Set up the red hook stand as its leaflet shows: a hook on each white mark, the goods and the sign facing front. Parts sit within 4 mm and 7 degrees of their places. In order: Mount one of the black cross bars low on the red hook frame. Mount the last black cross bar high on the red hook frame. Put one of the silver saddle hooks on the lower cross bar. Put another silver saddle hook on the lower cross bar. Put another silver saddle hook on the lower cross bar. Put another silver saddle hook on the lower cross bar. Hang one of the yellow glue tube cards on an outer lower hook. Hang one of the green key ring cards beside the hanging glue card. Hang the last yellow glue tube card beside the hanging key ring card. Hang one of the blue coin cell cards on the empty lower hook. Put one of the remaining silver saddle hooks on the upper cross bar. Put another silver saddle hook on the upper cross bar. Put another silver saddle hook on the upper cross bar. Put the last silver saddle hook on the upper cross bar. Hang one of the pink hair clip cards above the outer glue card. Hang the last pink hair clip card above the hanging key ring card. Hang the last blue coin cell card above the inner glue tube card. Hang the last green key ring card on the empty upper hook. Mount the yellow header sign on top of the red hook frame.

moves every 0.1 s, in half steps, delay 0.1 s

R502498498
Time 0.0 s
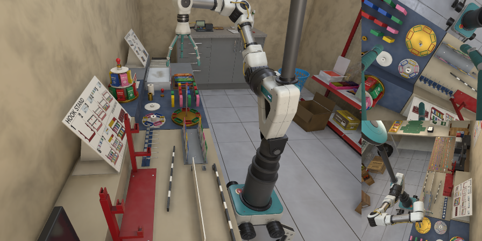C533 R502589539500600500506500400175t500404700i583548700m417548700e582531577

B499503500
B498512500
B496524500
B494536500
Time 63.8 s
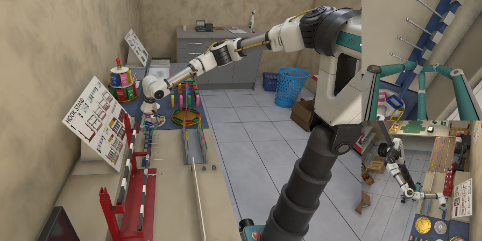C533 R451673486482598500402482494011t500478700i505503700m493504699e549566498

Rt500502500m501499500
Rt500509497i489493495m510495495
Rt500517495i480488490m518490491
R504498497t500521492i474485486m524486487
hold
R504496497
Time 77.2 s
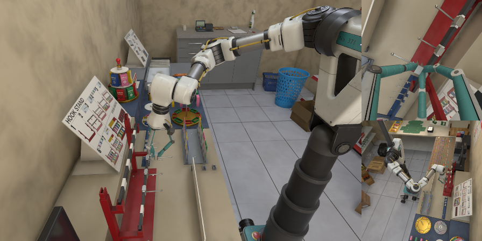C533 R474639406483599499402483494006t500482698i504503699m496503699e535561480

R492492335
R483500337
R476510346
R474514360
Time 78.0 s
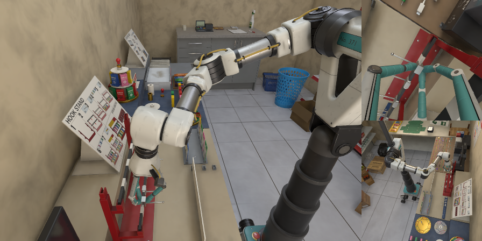C533 R468640353484599500402484494006t500482698i504503699m496503699e526562433

R498502498
hold
hold
R504500497
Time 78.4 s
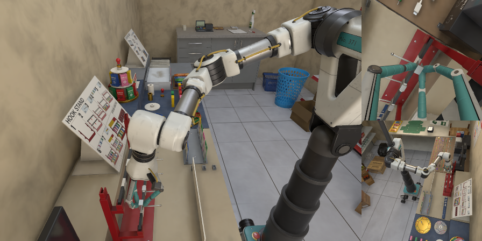C533 R467642352483599499402483494006t500482698i504503699m496503699e527563432

R506502497
R506504497
R504504497
R502510498
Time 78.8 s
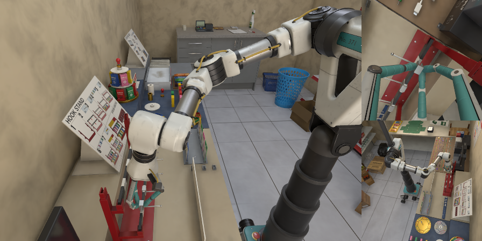C533 R467642352483599499402483494006t500482698i504503699m496503699e527563432

R502514498
hold
R504504497
hold
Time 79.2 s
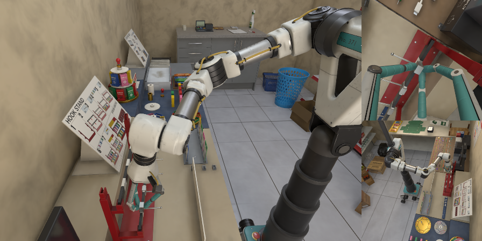C533 R467644352483599499402483494006t500482698i504503699m496503699e527564431

hold
R502508500
R502520500
R500526500
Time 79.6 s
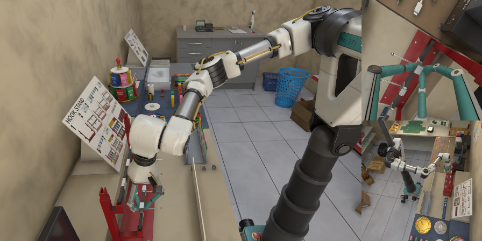C533 R467645352483599499402483494006t500482698i504503699m496503699e527565431

R500522500
R502514500
R502506500
hold
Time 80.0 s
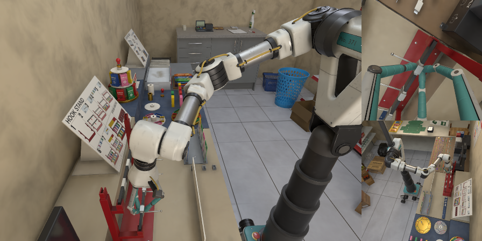C533 R467649352483599499402483494006t500482698i504503699m496503699e528567430

hold
hold
Ri478486488
R502498498t500513496i487491492m513491492
Rt500503499i503500498m497500498
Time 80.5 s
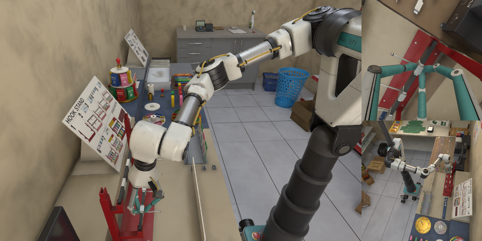C533 R467650352483599499402483494006t500482698i504503699m496503699e528567430

R504494497t500497501i514507501m486507501
R508480499t500496501i516508501m485507501
R515466504t500496501i516507502m485507502
R522462523i505503501m495503501
